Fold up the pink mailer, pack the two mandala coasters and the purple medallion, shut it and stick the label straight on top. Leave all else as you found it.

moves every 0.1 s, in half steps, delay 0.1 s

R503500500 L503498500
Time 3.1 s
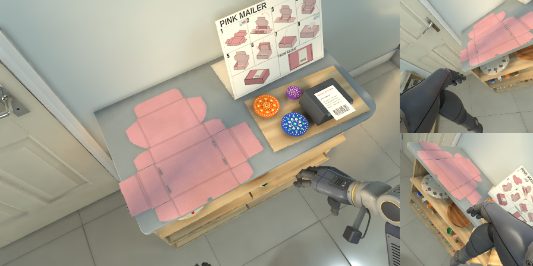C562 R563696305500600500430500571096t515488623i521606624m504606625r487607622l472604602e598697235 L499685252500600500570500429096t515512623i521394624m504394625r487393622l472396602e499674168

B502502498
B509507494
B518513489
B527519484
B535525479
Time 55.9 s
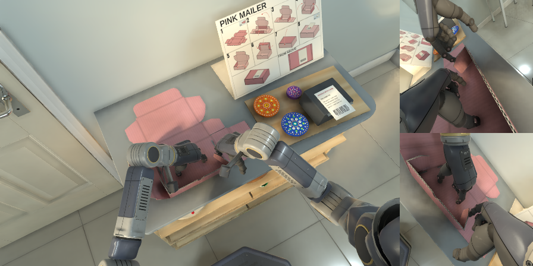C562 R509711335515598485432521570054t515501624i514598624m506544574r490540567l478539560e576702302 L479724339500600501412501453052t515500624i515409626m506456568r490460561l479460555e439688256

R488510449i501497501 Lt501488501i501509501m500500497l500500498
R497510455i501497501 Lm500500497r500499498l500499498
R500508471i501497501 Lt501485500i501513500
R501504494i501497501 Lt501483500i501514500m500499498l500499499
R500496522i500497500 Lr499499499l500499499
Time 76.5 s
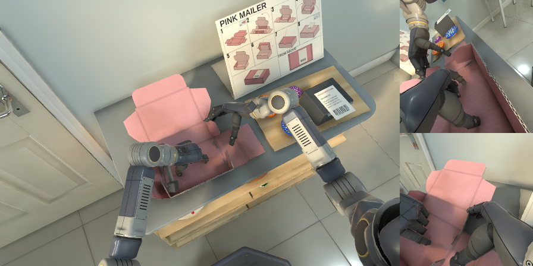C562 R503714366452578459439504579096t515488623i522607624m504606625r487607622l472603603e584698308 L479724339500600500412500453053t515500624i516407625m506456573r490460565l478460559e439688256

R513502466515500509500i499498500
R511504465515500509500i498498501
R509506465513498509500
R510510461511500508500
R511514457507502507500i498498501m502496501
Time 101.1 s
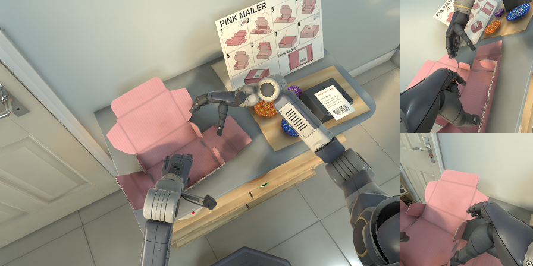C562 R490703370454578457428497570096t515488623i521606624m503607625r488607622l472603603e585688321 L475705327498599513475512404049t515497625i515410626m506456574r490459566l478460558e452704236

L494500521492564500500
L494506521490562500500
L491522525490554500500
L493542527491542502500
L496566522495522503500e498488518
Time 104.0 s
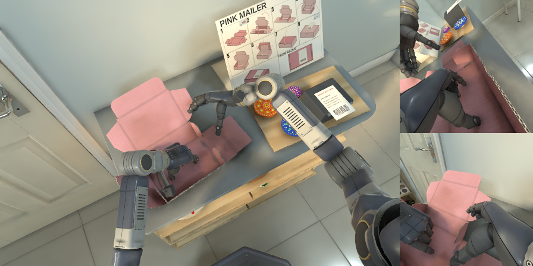C562 R490702369455578457428496569096t515488623i521606624m503607625r488607622l472603603e584687321 L472724337500600501420501440052t516500624i515409626m506456574r490460566l479461559e441693251

Li500497500
R498504500
R496518499498498498500 Li499496499
R493536496
R491544496498496498500 Lt498497500
R493542496496496497500 L497534495
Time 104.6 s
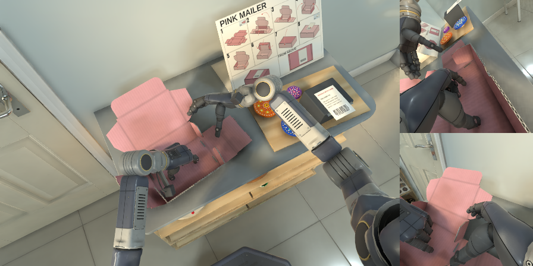C562 R489707369456578456427498568096t515488623i521606624m503607625r488607622l472603603e583688321 L472724337500600501420501440052t516500624i515409625m506456574r490460566l479461559e441693251

R502530490495498495500 Li499496500
R512520482495500495500 Lt498497501
R517508477500500500500
R520504471507498505500m500496501e525524466 Li499496500
R521506465510498510500i499498501m500492502e528532451
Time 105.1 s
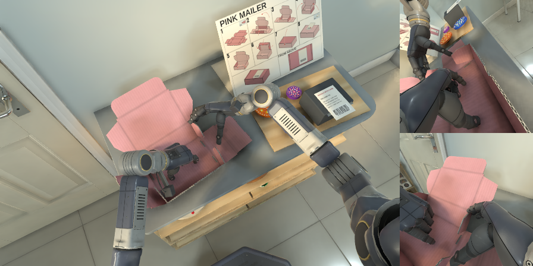C562 R491713365458578453426500567096t515488623i522607623m504613624r488607622l472603603e584691317 L472724337500600501420501440052t515499624i515408625m506456574r490460566l479461559e441693251

R524512464512500513500m500489503
R524518462510500512500i499497501m499486503
R523522458505502507500m498483504
R519524457500504502500m497481504
R515528458494508499500i499498500m497478504
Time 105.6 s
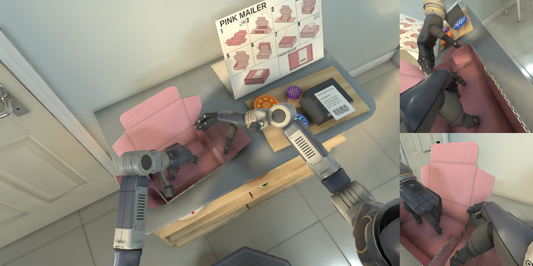C562 R497713357446577465429482568096t515488623i522606624m506617622r488607622l472603603e589702300 L472724337500600501420501440052t515499624i515408626m506456574r490460566l479461559e441693251

R509520467496514501500m499487502 Li500495499
R501512474498520502500i496493502m500495501 Lt498497500
R491508476497536504500i495490503m501499500
R480506476495552503500i495488504m502501500
R475504481494552499500i495487504m502502500
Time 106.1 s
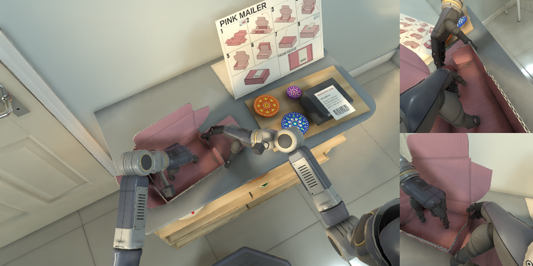C562 R498717349437574476445479581096t515488623i524607623m501598626r487607622l472603603e582709277 L472724337500600501420500440052t515499624i515408625m506456574r490460566l479461559e441693251

R474502489495546495500i494488503m503502500 Lt498497501
R473502495495544495500m503503500
R474502497495540495500i496498500m504503500
R482502498496524497500t502501500i497501499m504502500
Ri498503499m503501500
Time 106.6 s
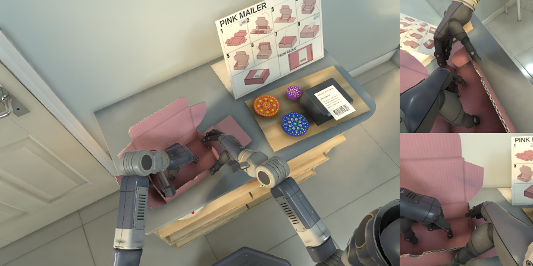C562 R492716346434575503485483597096t514487623i519593627m503605626r488607622l472603603e572710260 L472724337499600501420500440051t515498625i515408625m506456574r490460566l479461559e441693251

R495504503i499504499 Lt498498500
Ri499504499
hold
Rt503504501
Ri499503499m502497500 Lt499498500
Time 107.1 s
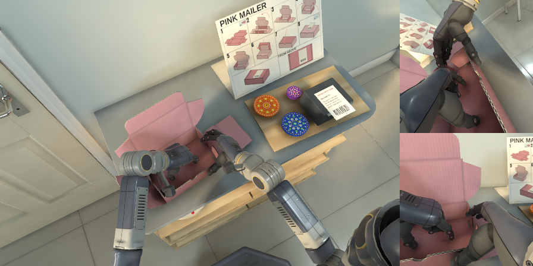C562 R491716346434575505488483598096t514486622i520596626m504608625r488607622l472603603e573710260 L472724337500600501420500440051t515498624i515407625m506456574r490460566l479461559e441693251

Rm502496500
hold
Rt503503501i499502500m501495501 Lt499499501
Ri499501500m501494502 Li501496500
Rt503504501
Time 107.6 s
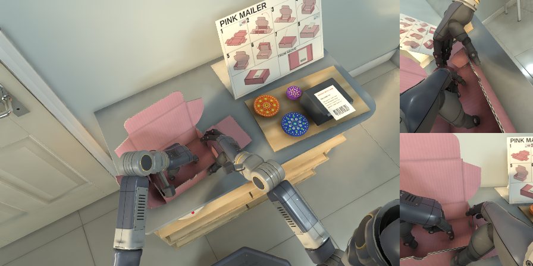C562 R491716346434575505488483598096t515487622i520597626m505609624r488607622l472603603e573710260 L472724337500600501420500440052t515499624i515407625m506456574r490460566l479461559e441693251

Rt503505501m501494502
Rm501494502 Li500496500
Rm501493502 Lt499500500i500497500
Rm501493501 Lt500496500i500504500m500500499
Lt500491500i500510500m500500497r500500497l500500498
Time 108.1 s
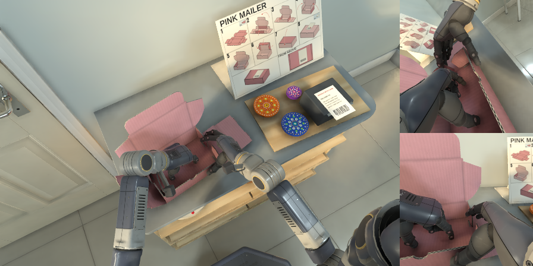C562 R491716346434575505488483598096t515488623i521596626m504608625r488607622l472603603e573710260 L472724337500600501420500440051t515499625i515408626m506456574r490460566l479461559e441693251

Rm501492501 Lt501484500i501517500
Lt501481500i501518500m500500497r500500497l501500497
R499492504 Lt501484501i501514501m500500497r500500497
R504458503m501492501 Lt501488501i501510501m500500497r500500497l501499498
R507434507498496500500i499503500 Lt500492501i501506501m500500497r500500497l500500498
